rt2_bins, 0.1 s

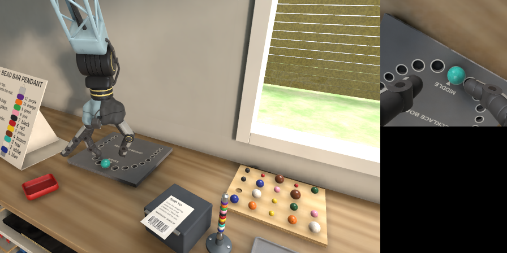R 702 217 81, 0 1 -100, -53 85 0, 53, tips 0 -39 176, 30 122 160, 0 37 178, -30 122 160. Camera 277 -290 480, 79 42 -44, 48 -87 3

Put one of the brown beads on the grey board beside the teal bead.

0 134 111 131 128 128 127 166 128 128 128 128 129 128 128 128 128 128 129 128
